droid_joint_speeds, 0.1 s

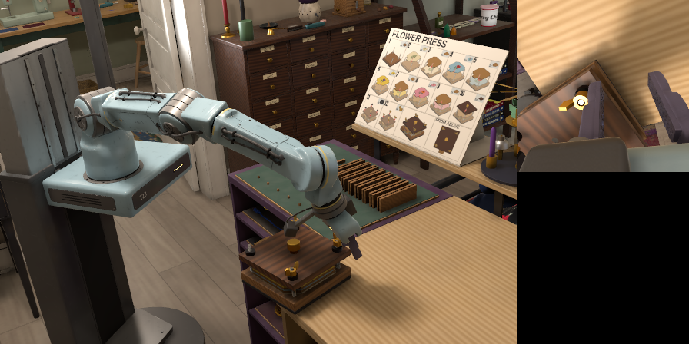R joints 24 76 25 34 -30 74 -80, 792 -179 106, 24 22 -95, 69 -72 0, 42. Torso joints 569. Base. Camera 1143 -1207 788, -42 80 -42, 90 42 -10

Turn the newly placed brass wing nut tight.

[0.26, -0.32, 0.06, 0.79, 0.12, -0.49, 0.16, 0.42, -0.001, 0.000, 0.000, 0.00]
